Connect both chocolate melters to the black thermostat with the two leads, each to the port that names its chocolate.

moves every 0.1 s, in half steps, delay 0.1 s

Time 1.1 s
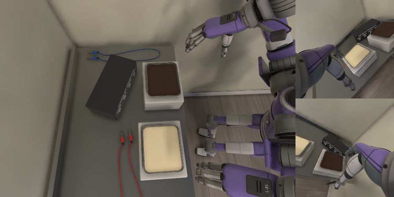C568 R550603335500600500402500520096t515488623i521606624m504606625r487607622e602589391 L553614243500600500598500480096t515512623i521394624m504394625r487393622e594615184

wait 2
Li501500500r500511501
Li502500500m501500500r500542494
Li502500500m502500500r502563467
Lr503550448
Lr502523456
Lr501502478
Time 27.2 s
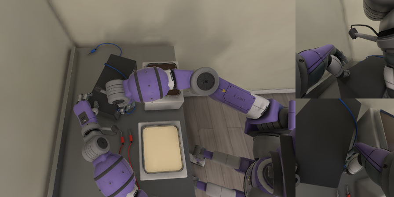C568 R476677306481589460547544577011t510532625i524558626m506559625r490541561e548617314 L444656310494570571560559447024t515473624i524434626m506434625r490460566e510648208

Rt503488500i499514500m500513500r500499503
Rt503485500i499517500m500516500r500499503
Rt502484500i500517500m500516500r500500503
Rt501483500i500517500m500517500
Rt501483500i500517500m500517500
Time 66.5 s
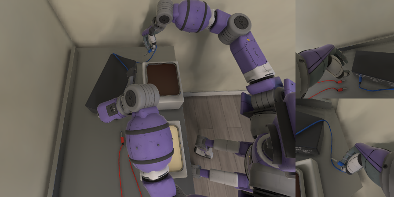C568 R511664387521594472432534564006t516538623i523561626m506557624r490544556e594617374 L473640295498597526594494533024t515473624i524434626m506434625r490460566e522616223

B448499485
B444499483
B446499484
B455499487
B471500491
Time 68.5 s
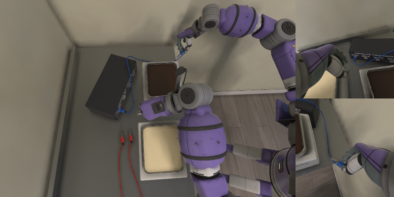C568 R553664386514597480426523563006t516538623i523561626m506557624r490544556e640620371 L504640299492596527592496539024t515473624i524434626m506434625r490460566e550616226

R556522489519456531500 L488516534507450514500
R554526482517454532500 L486516535505448512500e537494582
R550528477512450533500 L486516535504448514500e549488592
R546528476509450530500 L486512535503452513500e564496599
R538526479505458525500 L489512530502462510500
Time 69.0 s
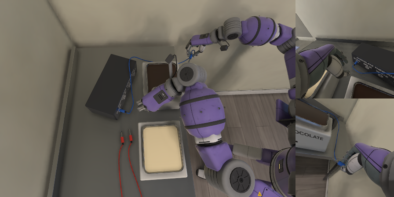C568 R566671382490599495404492528006t516538623i523561626m506557624r490544556e668631373 L500644307471593523567502574024t515473624i524434626m506434625r490460566e560615247

R527520483503468518500 L492508522502472507500
R515510491500482510500
R505504497 L499502502500494503500
hold
L500502500500500500500
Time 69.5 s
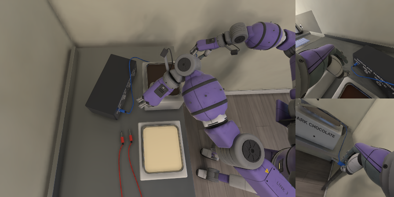C568 R569673380482598495402483514006t516538623i523561626m506557624r490544556e675634371 L499645310464591520556504583024t515473624i524434626m506434625r490460566e569617258

L500500500
R500500497 L500500500500502500500
R500498487500502500500 L503500500500510497500
R499496473500506497500 L510502500499522494500
R499492458500512497500 L517504498498536490500
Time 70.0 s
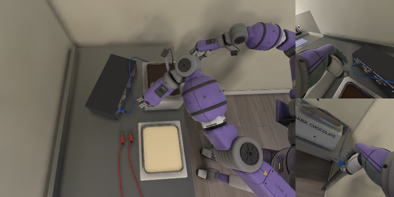C568 R569673378483598495403484516006t516538623i523561626m506557624r490544556e675634371 L500645310468592522562503578024t515473624i524434626m506434625r490460566e565616253

R499488445500514497500 L521504499497546487500e450488428
R499488438498514499500 L524504499496552486500e459482430
R501490436497516497500 L526506500494554485500e468484438
R501494436498520493500 L526512500491554485500
R501496436498526490500 L522514502493550486500
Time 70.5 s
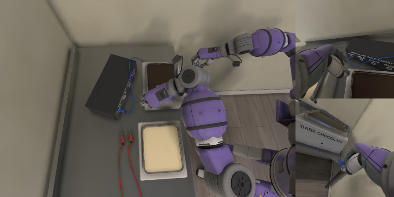C568 R569670362485599496405487530006t516538623i523561626m506557624r490544556e673633371 L507647310490596527590497544024t515473624i524434626m506434625r490460566e555614237

R504504436496532486500 L514524501495536491500
R505508440493538484500 L509530502498518496500
R505510447491546480500 L504524501498508499500
R504510457489550478500e419466504
R503510471485550477500e429468501
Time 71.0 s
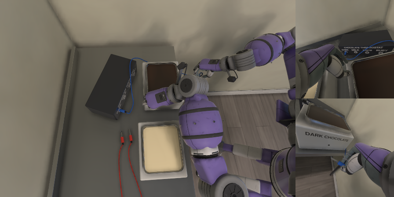C568 R571672348498600493421503561006t516538623i523561626m506557624r490544556e658627374 L509652311498597525596494527024t515473624i524434626m506434625r490460566e552617233

R501508486481550479500e439472496 L500500500
R502510491478550479500
R502510494477550481500
R502510494474548484500
R504510495475550487500
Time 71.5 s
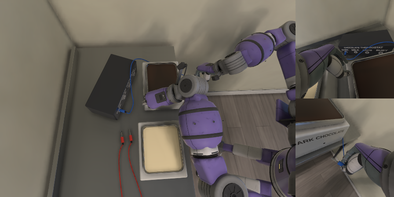C568 R572675344508596472456528585006t516538623i523561626m506557624r490544556e646623373 L509652311498597525596494527024t515473624i524434626m506434625r490460566e552617233

R504510495473550488500
R505508497474546491500
R505508497477538494500
R505506497483530496500
R501504498491518498500
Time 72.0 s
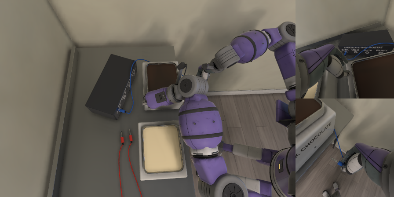C568 R573676343500587451492549587006t515538623i523561626m506557624r490544556e645624373 L509652311498597525596494527024t515473624i524434626m506434625r490460566e552617233

hold
R500500500
Re503494500
hold
hold
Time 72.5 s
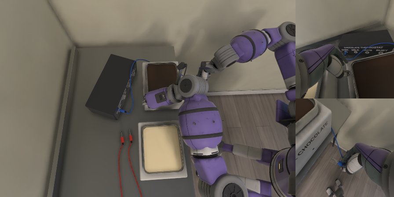C568 R573677343498587450495550587006t515538623i523561626m506557624r490544556e645624373 L509652311499597525596494527024t515473624i524434626m506434625r490460566e552617233

R480498496499496492500 L504510501t500497500i500502500m500502500
R460498495499492486500 L507522504501498498500t500494499i500504499m500502499
R445500494500494487500 L505526504t500498500i500502500m500502500
R448500497501498496500 L502522501t500494498i499504499m500503499r500500499
R466500498 L502516501t500501500i500499500m500501500r500500501
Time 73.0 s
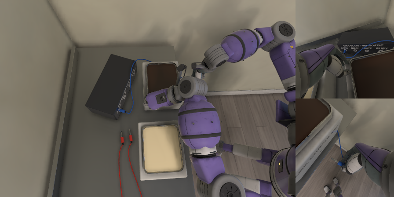C568 R564676342507586450496550586006t516538623i523561626m506557624r490544556e633621370 L510656311499597526596493528017t515469624i524437625m506436625r490460566e552620233

L501514498i500499500r500500501
L500514500t500503501m500499501
L500516500500500500500
R500500500 L500516500m500498502
Lr500500499
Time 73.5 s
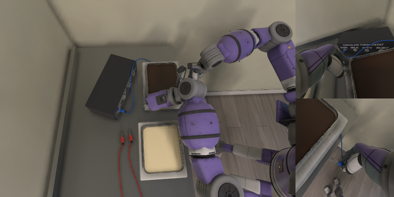C568 R562676341506586450495550586006t516538623i523561626m506557624r490544556e632621370 L510658311497596526596495528018t515470624i524436625m506439623r490460567e551621232

Lm500496503
hold
Lm500495504
Lm500494504
hold
R497500503 Lm500493504
Lm500493505
Lm500492505
L502516501
Lm500491505
R496502499
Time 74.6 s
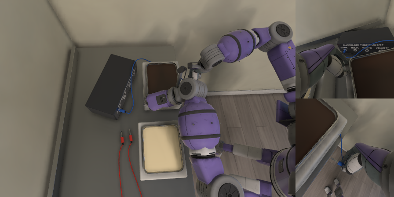C568 R562676342506586450495550586006t516538623i523561626m506557624r490544556e632621370 L510657311497596526596495528018t515470624i524436625m506438624r490460566e551620232

R493502499 Lm500490505
R487502500
R487502500
R487502500 Lm499489505
R489502501
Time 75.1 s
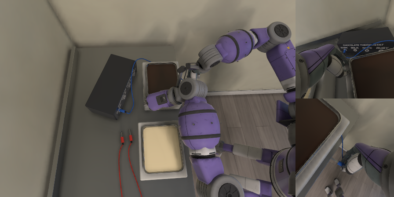C568 R560676341506586450495550586006t516538623i523561626m506557624r490544556e630621369 L510657311497596526596495528018t515470624i524436625m506438625r490460566e551620232

R487502500
R487502500 Lm500489505
R489502501 Lm500488505
R489500501
R490500500e489488494
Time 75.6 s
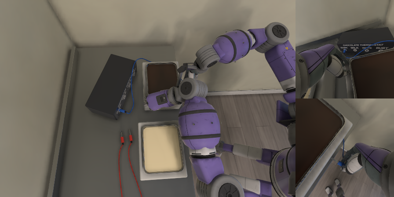C568 R557677341506586450495550586006t515538623i523561626m506557624r490544556e627621368 L511657311497596526596495528019t515470624i524436625m506437625r490460566e551620232

R490502500e489488494 Lm500487505
R492502501e493496496
R492502501
R492500501
R490500500 Lm500487505
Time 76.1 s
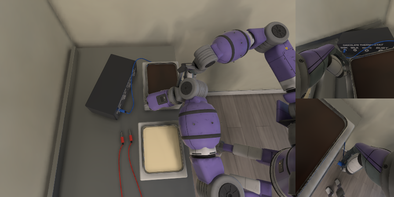C568 R556677341506586450495550586006t515538623i523561626m506557624r490544556e626620367 L511657311497596526596495528019t515470624i524436625m506437625r490460566e551620232

R497502500 L497502500500500500500
hold
hold
Lm501491503
R497500500 Lm501492502
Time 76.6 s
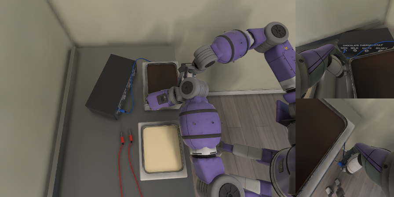C568 R556677341506586450495550586006t515538623i523561626m506557624r490544556e626620367 L511656311497596526596496528021t515470624i524436625m506433627r490460566e551620232

Lm501493502
hold
R503500500 Lm501494501
R510500500
R523496503501500498500 Lm500495501
R535492505
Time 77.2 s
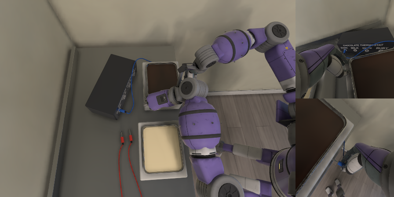C568 R558676341506587450496550587006t515538623i523561626m506557624r490544556e628620368 L511657311497596526596495528020t515470624i524436625m507434626r490460566e551620232

R529494503 Lm500496501
R514498501500500500500
hold
Lm500498501
hold
R496500499 Lm500498501
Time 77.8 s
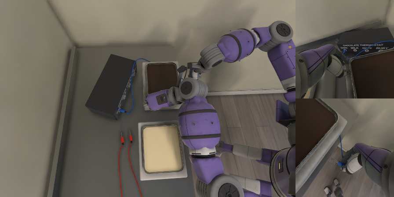C568 R562675342506587451495550587006t515538623i523561626m506557624r490544556e631620369 L511657311497596526596495528020t515470624i524436625m506434626r490460566e551620232

R490500500500502497500 Lm501499501
R488500498500504497500
R488502498
R490502500500502500500 Lm500499501
R489502501500502500500 Lm500500501
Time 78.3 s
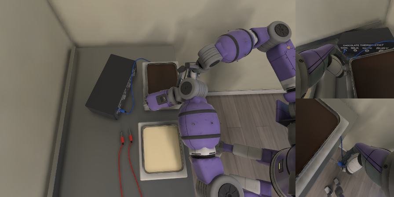C568 R560675341506587450498550587006t515538623i523561626m506557624r490544556e628620368 L510657311497596526596495528020t515470624i524436625m507434626r490460566e551620232

R489500501
R490500500500502500500 Lm500500501
R490500500
R490500500 Lm499500500
R492500501
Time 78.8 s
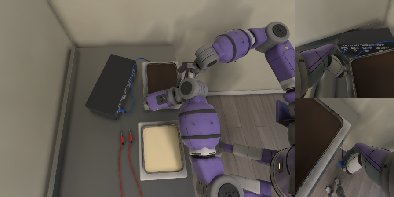C568 R557675341506587450499550587006t515538623i523561626m506557624r490544556e626620368 L510657311497596526596495528020t515470624i524436625m507435626r490460566e551620232

R492500501 Lm500501500
R493500499 Lm500501500
R493500499
R493500499
R493500499 Lm500502500
